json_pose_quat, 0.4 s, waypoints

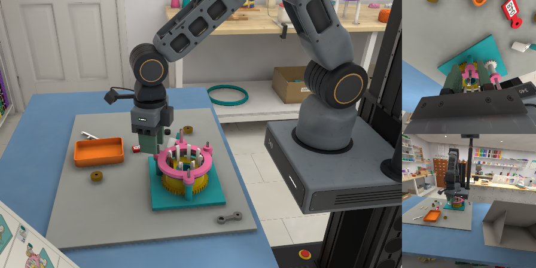R 509 60 105, 0 0 -100, -38 -92 0, 33. Base. Camera 529 799 573, -15 -84 -52, -99 16 3
{"arm": {"position": [0.509, 0.060, 0.105], "rotation": [0.000, 0.981, -0.196, 0.002], "gripper": 0.033}, "base": [0.000, 0.000, 0.000]}

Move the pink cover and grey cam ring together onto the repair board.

{"arm": {"position": [0.509, 0.060, 0.078]}}
